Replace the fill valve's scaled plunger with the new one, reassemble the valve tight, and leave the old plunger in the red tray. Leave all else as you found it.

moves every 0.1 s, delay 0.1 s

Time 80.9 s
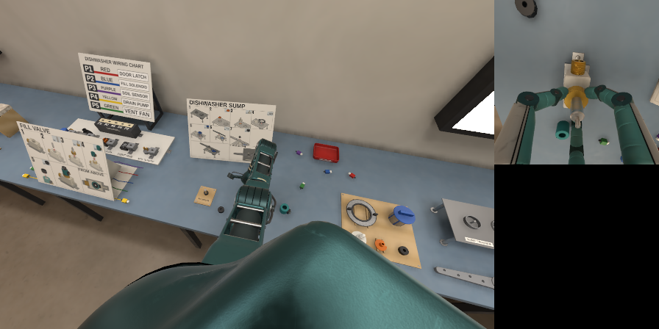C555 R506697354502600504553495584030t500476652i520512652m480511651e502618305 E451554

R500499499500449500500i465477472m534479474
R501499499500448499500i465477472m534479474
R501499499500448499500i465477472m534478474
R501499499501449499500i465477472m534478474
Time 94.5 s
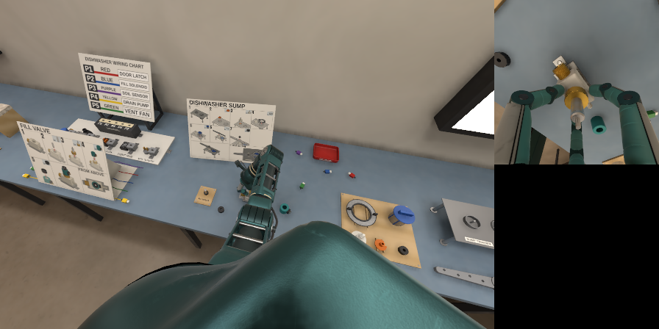C555 R506696354505600500599495510046t500469652i527516652m472516652e504629293 E451554

R500500499500552500500
R500500500500552500500
R500501500500551500500
R500501500501551499500
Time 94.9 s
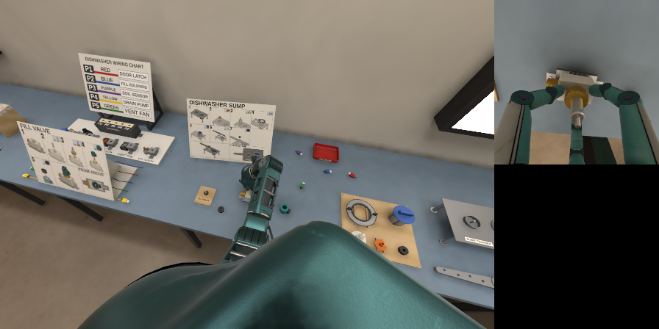C555 R506696354503600496578495437046t500469652i527516652m472516652e501637282 E451554

R500500499501551499500
R500500500501548500500
R499500500500530500500
R499500500
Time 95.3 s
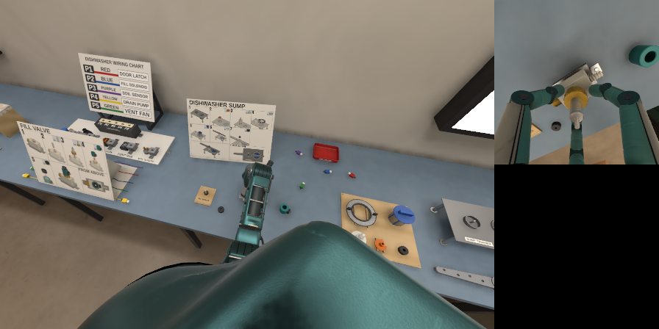C555 R506696354500600496514496401046t500469652i527516652m472516652e496641275 E451554

R500500500500501499500
hold
R500500499500500500500
Rt500502500i498499500m502499500
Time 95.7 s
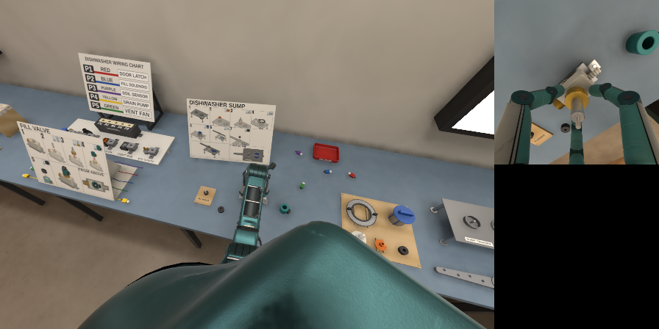C555 R506696354501600496505496400046t500469652i527516652m472516652e495641274 E451554

Rt500504500i497498500m504498500
R500500500500499500500t500504500
R500500500500498500500t500504500i497498500m504498500
R500500500500497500500t500504500i497498500m504498500
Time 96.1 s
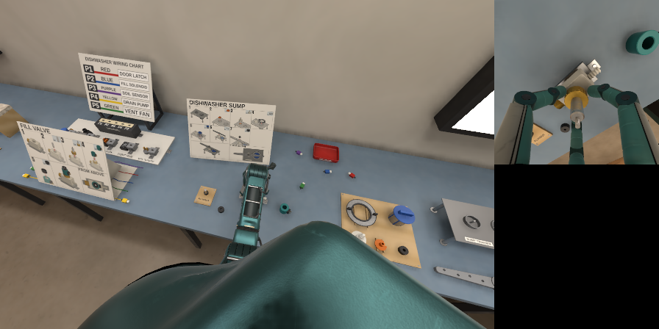C555 R506696354500600496506496400039t500473652i525514652m476514652e496641274 E451554

R500500500500496500500t500499500i497498500m504498500
R500500500500491500500t500499500i497498500m499500500
R500500499499474500500t500501500i500500501m501499500
R500500499499457500500t500514495i485492493m516491492
